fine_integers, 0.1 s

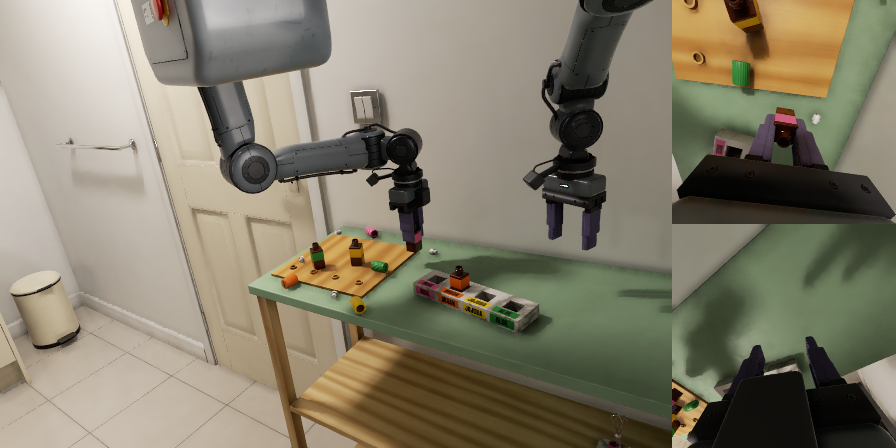R 527 -146 125, 0 0 -100, 0 -100 0, 60. L 400 175 82, 0 0 -100, 94 33 0, 27. Base. Camera -231 -683 538, 42 83 -36, 86 -50 -14
52705,-14550,12532,31412,-13,-20,6000,40019,17497,8202,18199,25585,18,2702,0,0,0

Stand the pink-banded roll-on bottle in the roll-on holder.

52733,-14558,12537,31415,-13,-10,6000,38258,12258,8209,19053,25000,-43,0,-10,4,1
